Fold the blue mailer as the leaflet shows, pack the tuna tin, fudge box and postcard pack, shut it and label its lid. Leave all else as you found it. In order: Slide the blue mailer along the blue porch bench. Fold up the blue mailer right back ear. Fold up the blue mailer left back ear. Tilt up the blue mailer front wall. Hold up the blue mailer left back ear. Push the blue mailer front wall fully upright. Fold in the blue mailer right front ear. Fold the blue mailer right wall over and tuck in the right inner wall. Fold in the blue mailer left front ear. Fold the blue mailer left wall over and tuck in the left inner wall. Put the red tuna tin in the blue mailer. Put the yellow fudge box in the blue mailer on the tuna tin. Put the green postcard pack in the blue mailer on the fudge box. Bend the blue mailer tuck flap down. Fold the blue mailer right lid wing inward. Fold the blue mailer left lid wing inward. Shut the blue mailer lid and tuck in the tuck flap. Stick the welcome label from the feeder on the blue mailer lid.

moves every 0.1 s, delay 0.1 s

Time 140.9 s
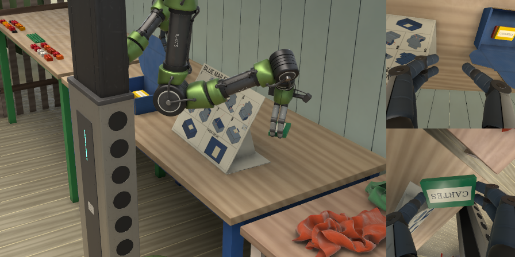C525 R571691660495600502469500405080t500449645i512547646m488546646e487663653 L480673804511599506451500587040t500529645i512472647m488472646e431662732

hold
B500501500
B498505500
B495511500
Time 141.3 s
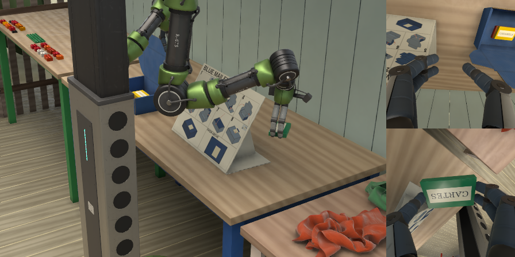C525 R570691660495600502469500405080t500449645i512547646m488546646e487663654 L480673804511599506451500587041t500529645i512472647m488472646e430662733

B492519500
B490526500
B487532500
B485537500
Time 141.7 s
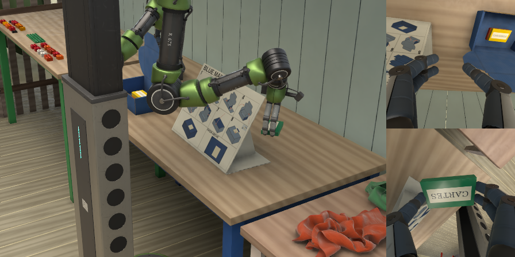C525 R562691666495600502469500405080t500449645i512547646m488546646e478662660 L471673810511599506451500587041t500529645i512472647m488472646e422662739

B483542500
B481547499
R499499500 B479552499
B477557499
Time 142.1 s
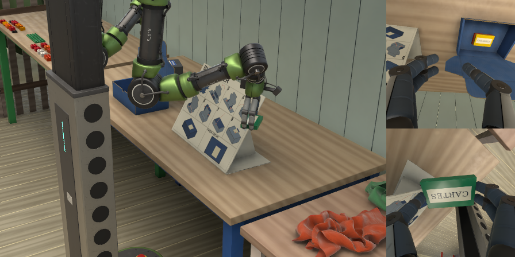C525 R545691678495600502469500405080t500449645i512547646m488546646e461663672 L455673822511599506451500587041t500529645i512472647m488472646e405662751

B475561500
B474564500
B473566500
B472568499
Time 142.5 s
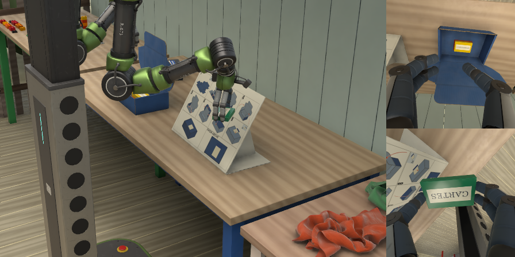C525 R522691695495600502469500405080t500449645i512547646m488546646e438663688 L431673839511599506451500587041t500529645i512472647m488472646e382662768

B472569499
B472570500
B471571500
B471571500
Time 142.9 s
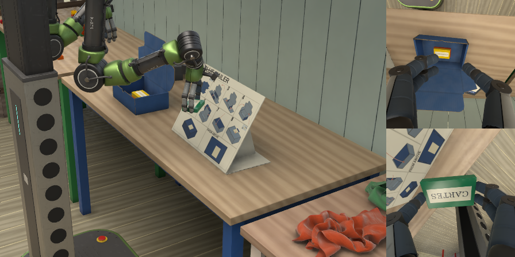C525 R497691713495600502469500405080t500449645i512547646m488546646e413663707 L406673857511599506451500587041t500529645i512472647m488472646e357662786

B472570499
B473568500
B473566499
B474563500
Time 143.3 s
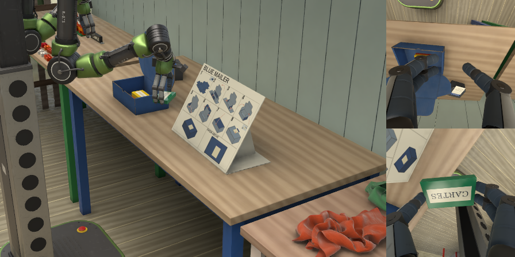C525 R471691731495600501468500405080t500449645i512547646m488546646e388663725 L381673876511599506451501587041t500529645i512472647m488472646e332662804

B476559499
B478555500
B479551500
B481547500
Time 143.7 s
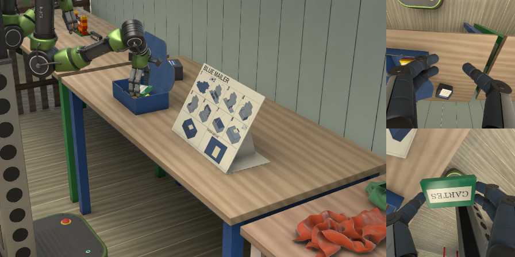C525 R451691746495600501468500405080t500449645i512547646m488546646e367663740 L361673890511599506451501587041t500529645i512472647m488472646e312662819

B483542499
B485536499
B488530500
B491524500
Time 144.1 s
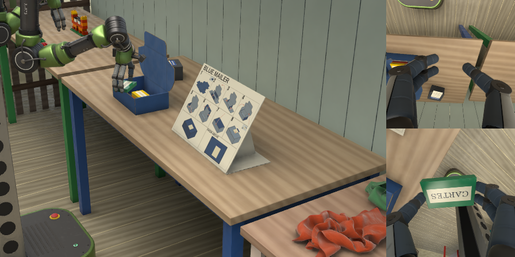C525 R437690756495600501468500405080t500449645i512547646m488546646e354663749 L347673900511599506452501588041t500529645i512472647m488472646e298662829

B493517500
B495511500
hold
hold
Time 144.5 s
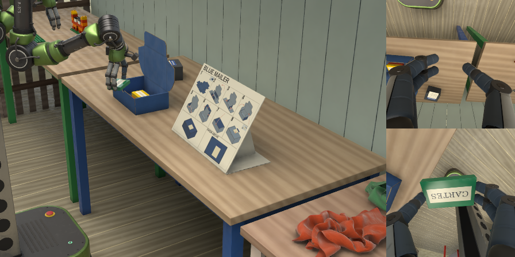C525 R432691759495600501468500405080t500449645i512547646m488546646e349663753 L343673904511599506452501588041t500529645i512472647m488472646e293662832

hold
hold
hold
hold
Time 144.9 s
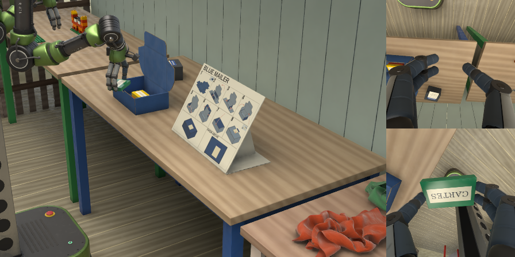C525 R433691758495600502468500405080t500449645i512547646m488546646e349663753 L344673903511599506452500588041t500529645i512472647m488472646e294662832

hold
R499504500e500505500 L499505500e500505500
R499513499e500514500 L499513499e500514500
R500523499e500522500 L499523499e499522499
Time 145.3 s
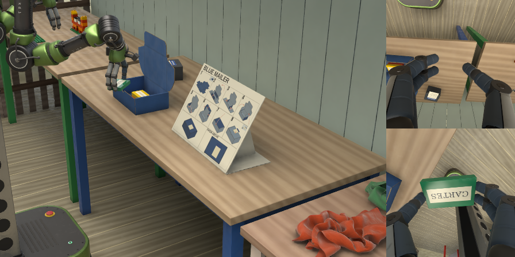C525 R433692759495600502468500405080t500449645i512547646m488546646e349664753 L343675903511599506452500588041t500529645i512472647m488472646e293663832

R500529499e499527500 L499529499e499526499
R500529500e499528500 L499529500e499528499
R499525500e501528500 L499525500e501528501
R499516500e501520500 L499516500e502520502
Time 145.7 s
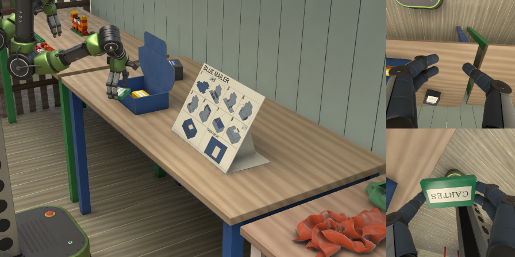C525 R433702759495600502468500405080t500449645i512547646m488546646e349673753 L343684903511599506452500588041t500529645i512472647m488472646e293672832

hold
hold
hold
R503504500497495498500 L510500499500504498500
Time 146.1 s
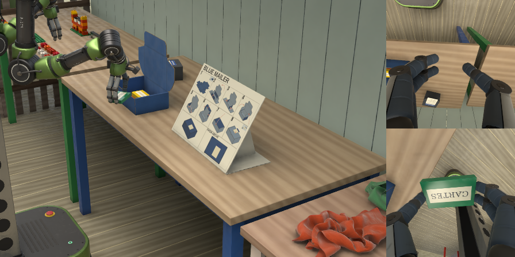C525 R433703759495600502468500405080t500449645i512547646m488546646e350675753 L343686903511599506452500587041t500529645i512472647m488472646e294675832

R509508500494488495500 L523500500500509495500
R519514501490477491500 L544501501500517491500
R527519502487468487500 L561501501499523488500
R532520506485460484500 L573501502499527485500
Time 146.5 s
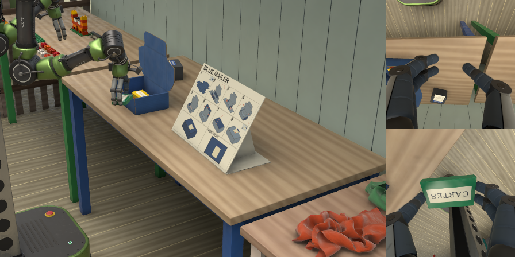C525 R440708759506599490493491401080t500449645i512547646m488546646e352676751 L358686904521598502469505595041t500529645i512472647m488472646e296675835

R534519511485454483500 L579501501499529484500
R533515517485451483500 L580501502499530483500
R531511522487450483500 L581501501499530483500
R527507528488449484500 L581501502499530483500
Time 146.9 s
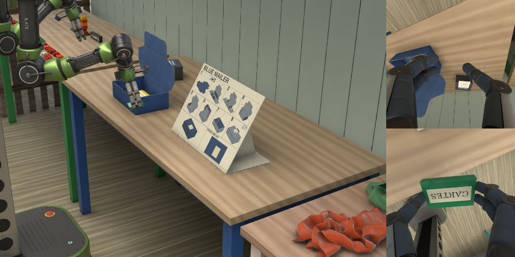C525 R450713763529594484536474410080t500450645i512547646m488546646e357676750 L381687904535593493498508600041t500529645i512472647m488472646e304676843

R524504532490449484500 L581501502499530482500
R521501537491448485500 L581501502499530482500
R517499541492448485500 L581501502499530482500
R514497546492448486500 L580501502499530483500
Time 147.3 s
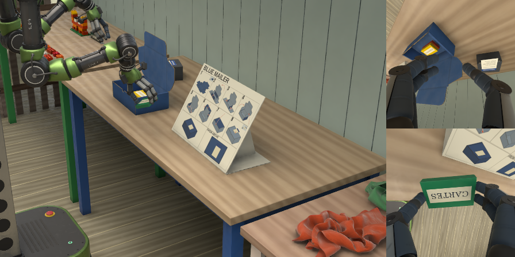C525 R458714774551586497572456447080t500449645i512547647m488546646e360676750 L408688904546586477533507594041t500529645i512472647m488472646e315676852

R510495550492449486500 L577501503499529483500
R507495553491449486500 L564500503500524486500
R502494556491449487500 L548500502500517489500
R499494558490448487500 L527499501500510493500
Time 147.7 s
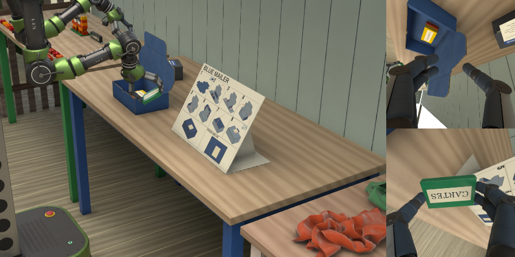C525 R462712792558578521581441498080t500449645i512547647m488546646e364676751 L431688904550578463559501581041t500529645i512472647m488472646e327672861

R494494560490448488500 L512499500
R490495562488448488500
R487495564487449489500
R484497564484449490500
